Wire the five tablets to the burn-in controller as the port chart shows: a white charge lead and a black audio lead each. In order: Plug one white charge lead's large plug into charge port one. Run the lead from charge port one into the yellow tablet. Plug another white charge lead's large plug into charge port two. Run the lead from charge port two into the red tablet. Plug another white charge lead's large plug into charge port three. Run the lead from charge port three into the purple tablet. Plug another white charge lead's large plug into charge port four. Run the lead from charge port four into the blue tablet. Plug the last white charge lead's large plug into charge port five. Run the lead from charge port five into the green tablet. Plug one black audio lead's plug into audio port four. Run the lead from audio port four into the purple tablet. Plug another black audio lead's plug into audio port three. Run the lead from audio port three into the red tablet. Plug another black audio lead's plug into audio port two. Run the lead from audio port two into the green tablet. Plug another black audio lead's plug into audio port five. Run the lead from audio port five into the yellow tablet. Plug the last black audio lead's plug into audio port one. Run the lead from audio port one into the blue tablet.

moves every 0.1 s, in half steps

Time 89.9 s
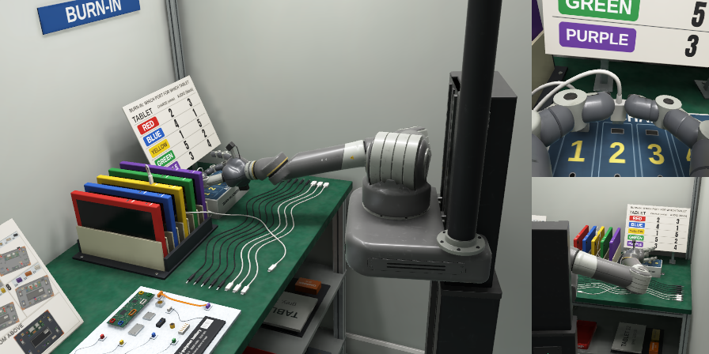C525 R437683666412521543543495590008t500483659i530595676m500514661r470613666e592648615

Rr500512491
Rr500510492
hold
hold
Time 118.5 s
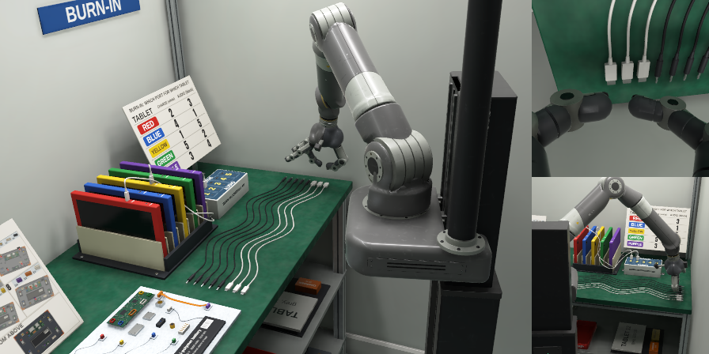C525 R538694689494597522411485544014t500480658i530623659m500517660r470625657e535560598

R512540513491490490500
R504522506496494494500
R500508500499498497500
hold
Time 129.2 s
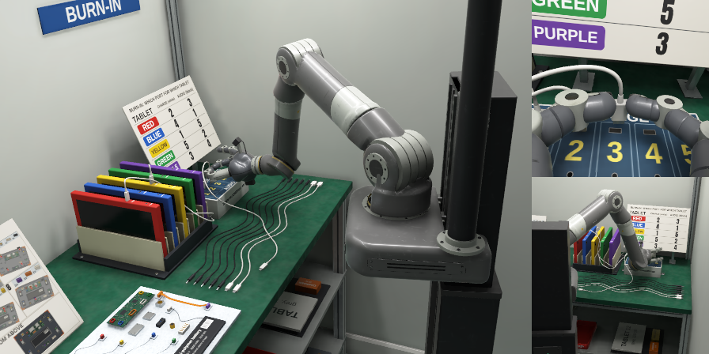C525 R441683675412520543543495590008t500484658i530594676m500515661r470608670e515581602

Rr500512491
Rr500512491
Rr500510492
Rr500507494
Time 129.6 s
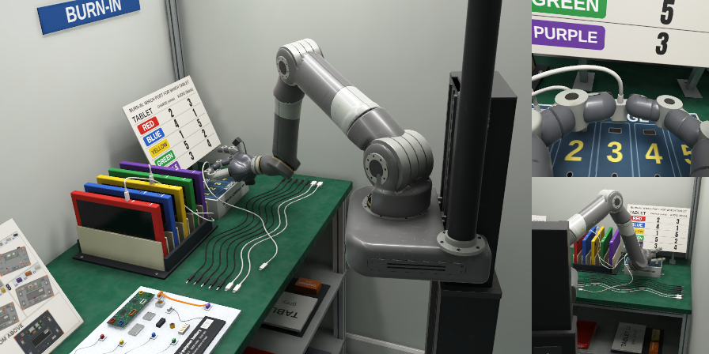C525 R441683675412520543543495590008t500484658i530594676m500515661r470622659e515581602

hold
hold
hold
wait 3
R499508497
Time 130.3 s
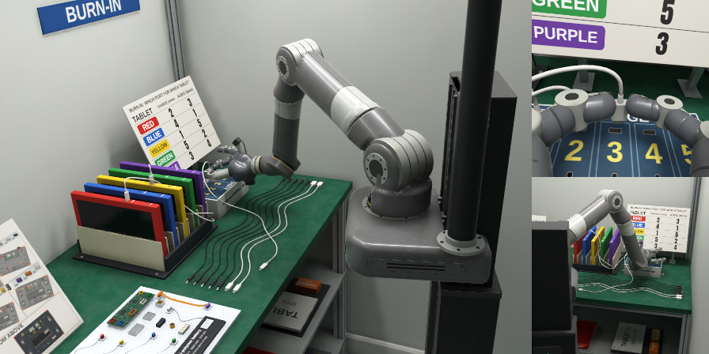C525 R441683675412520543543495590008t500484658i530594676m500515661r470625656e515581602

R498518495
R499516496
R501508498
R500504500
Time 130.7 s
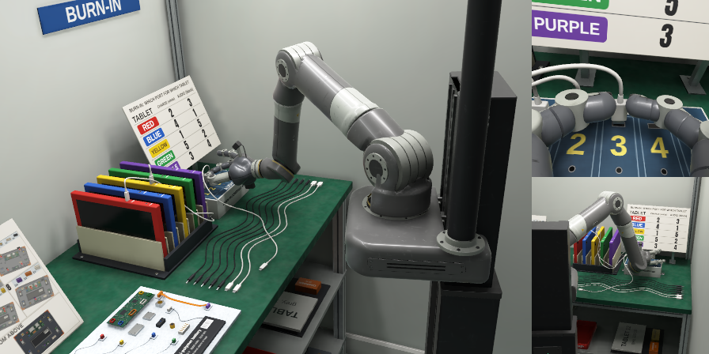C525 R441686674412520543543495590008t500484658i530594676m500515661r470625656e514583603

R497506501
R497508501
R500508500499500497500
R500506500494500487500
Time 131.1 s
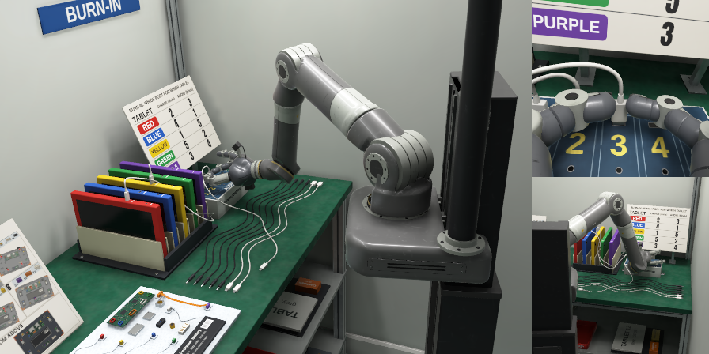C525 R441687675412521543543495590008t500484658i530594676m500515661r470625656e514584603

R498504499488502479500
R500502500491502484500e480476474
hold
R500504500
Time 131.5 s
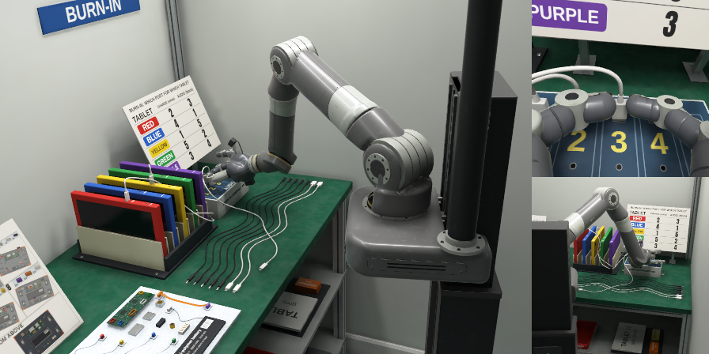C525 R441687675415532542543495590008t500484658i530594676m500515661r470625656e511579598

hold
hold
R500508500
R502512501
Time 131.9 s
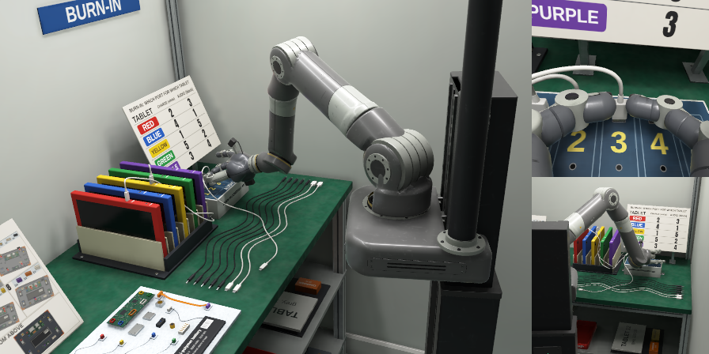C525 R441687675415532543543495590008t500484658i530594676m500515661r470625656e511579598

R502516501
R502518501
R502520501
R500520500
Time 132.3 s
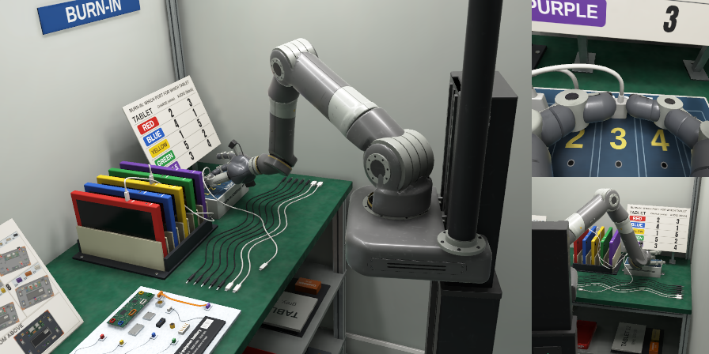C525 R441689675415532543543495590008t500484658i530594676m500515661r470625656e511581599

R501516498
R501516498
R500518500
R500518500499500497500
R500516500
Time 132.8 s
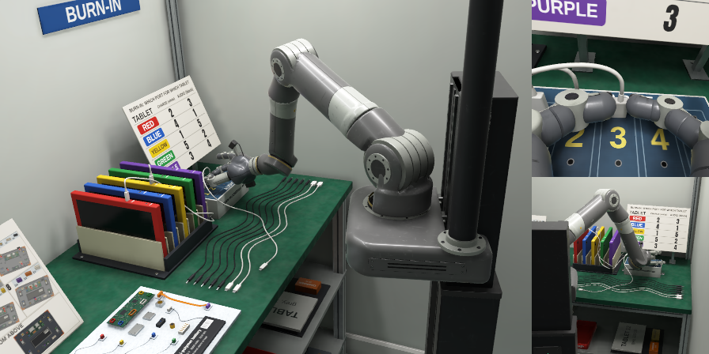C525 R441689675415532543543495590008t500484658i530594676m500515661r470625656e511581599

R500514500
hold
hold
R500506500t500507496m500488494
R500500500t500500501m500499500
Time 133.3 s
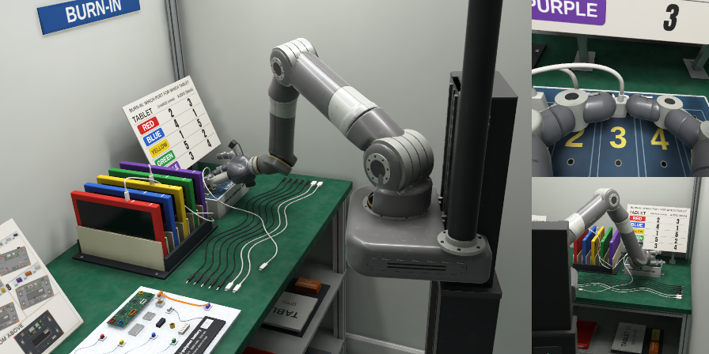C525 R441689675416532543543495590008t500484658i530594676m500515661r470625656e511580599

Rt500498500m500501500
R498498499t500497500m500503500
R498496499m500504500
R501494498t500497500i500502499m500503500
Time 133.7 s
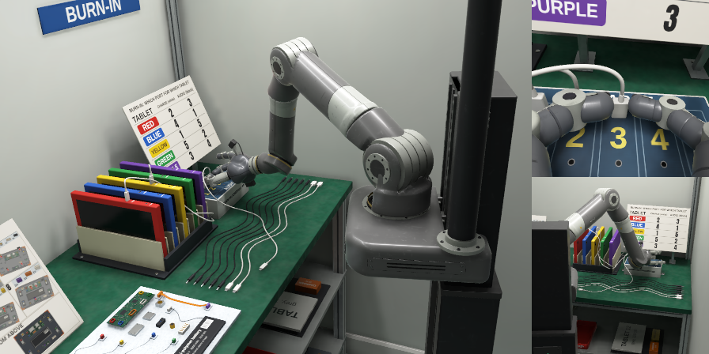C525 R441689675416533542543495590013t500482658i530594676m500518661r470625656e511580599

R506490496
R512482496i500512494m500500499
R522472491i500520489m500499499
R529462485t500500499r500500501
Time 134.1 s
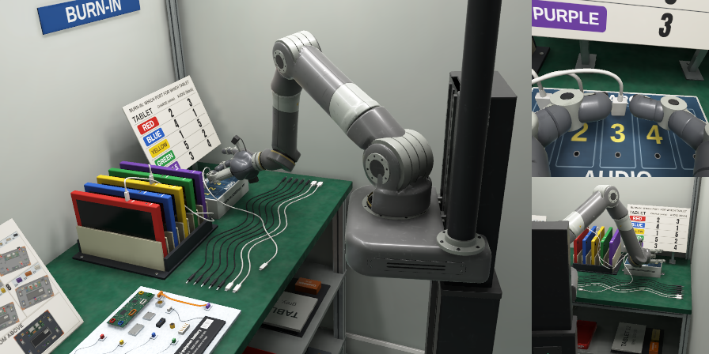C525 R445684673416533543544495590015t500480658i530608669m500518660r470625656e513576598

R532454481498502499500i500515490
R535452478494508498500t500501500i500512491e514442465
R547444463489516494500e517420445
R558436442482522492500i500506495e527400423
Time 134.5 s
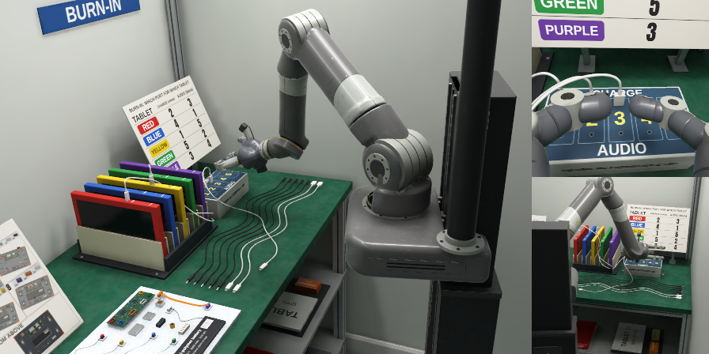C525 R454672666421538548552499586014t500481658i530622659m500518660r470625657e517562590

R566442426476528490500m500499500e534396404
R566460415469532485500i500502498e538402392
R558476406464534483500
R554488400460536482500
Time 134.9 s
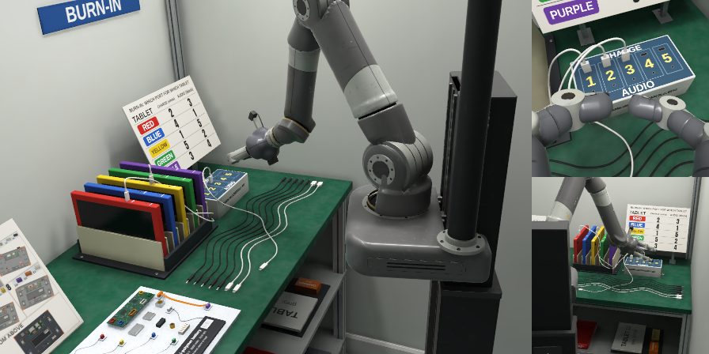C525 R469665647439557554572512569013t500481658i530624657m500517660r470625657e525540567

R546502399459538479500
R538512399457536478500
R531518399452536479500
R528522402452536481500
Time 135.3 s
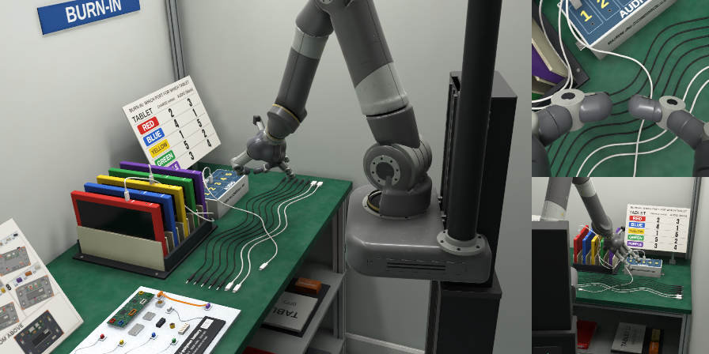C525 R478668625463581545590519540013t500481658i530625657m500517660r470625657e535530550

R523526404452536481500
R517532404452536481500
R513536403453536483500
R510538404453538483500
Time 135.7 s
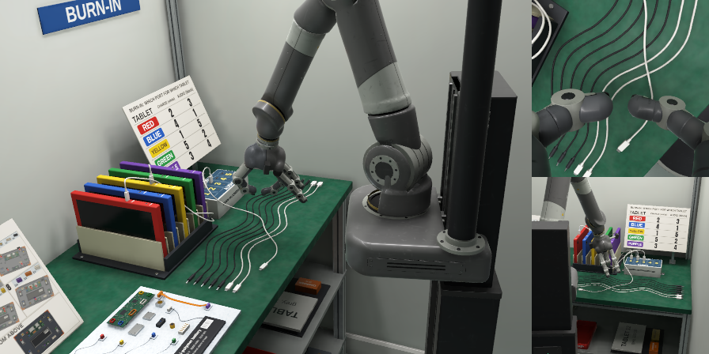C525 R483675603483596521598516506013t500481658i530625657m500517660r470625657e538529547

R507540407452540485500
R505546408453542488500
R501552411456544491500e470524544
R500556415460546494500
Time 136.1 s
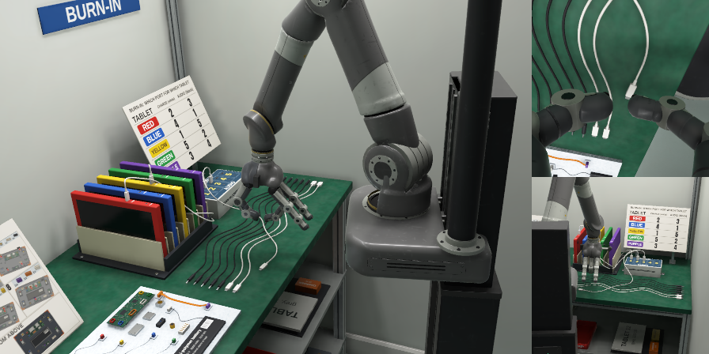C525 R484686582493599493595505470013t500481658i530625657m500517660r470625657e531533553

R499556430467542497500
R497554448475536498500
R497546467484528498500
R497536484489518500500
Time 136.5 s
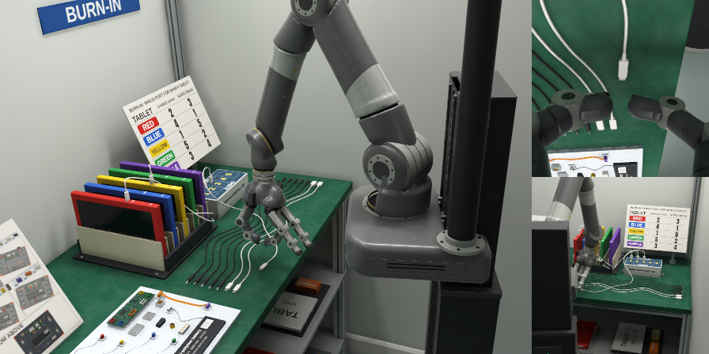C525 R483696572491597479585496447013t500481658i530625657m500517660r470625657e524539563

R500520494493510502500
hold
R500502500500500500500
hold
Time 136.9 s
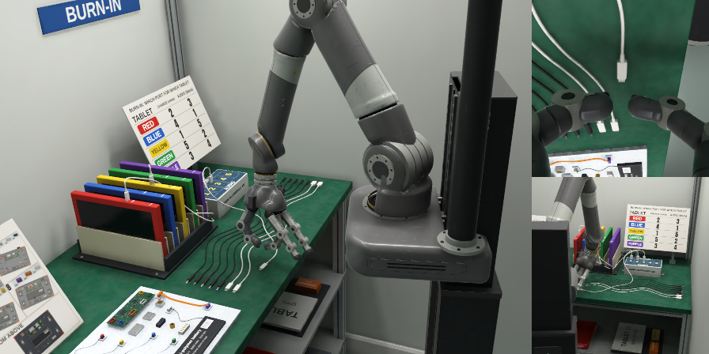C525 R483698571490597477583496445013t500481658i530625657m500517660r470625657e524541566

hold
R505520504500498500500m500499500
R510542508500496500500t500501500
R509550510500496500500
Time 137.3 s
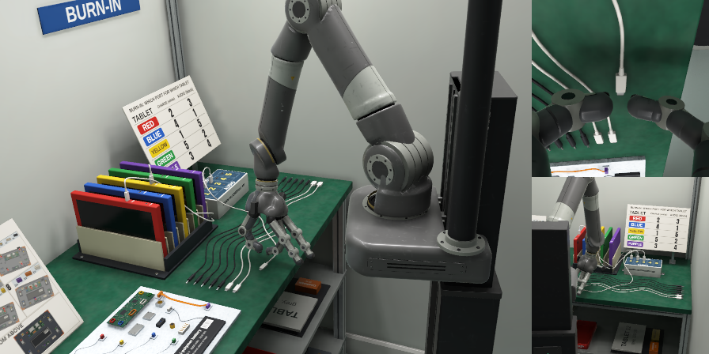C525 R484703572491597477584495446012t500481658i530625657m500516660r470625657e521544570

R508548507500496500500
R508534503
R502522501
R499512502
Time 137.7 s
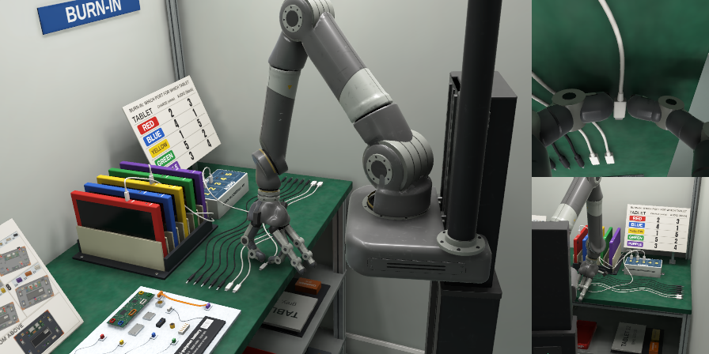C525 R486711573491597477585495448011t500482658i530625657m500516660r470625657e518550576

R500508500
hold
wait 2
Rt500505500m500495500
R501500498
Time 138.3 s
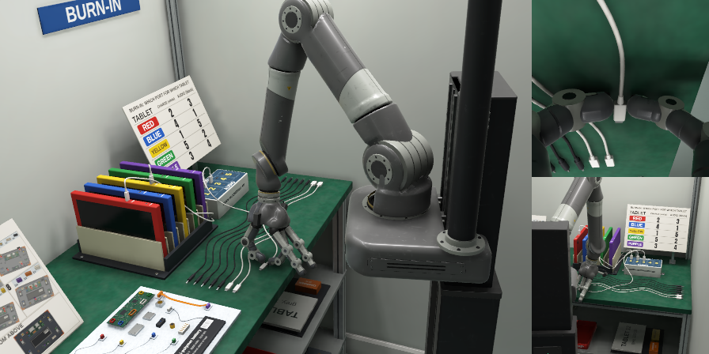C525 R486712573491597477585495448010t500482658i530625657m500515660r470625657e518550577

Rm500495500
Rt500504500m500495500
R500500500499502497500t500501498i500499501m500496497r500498501
R500498500496502494500t500503497i500494505m500492495r500494505e492502497
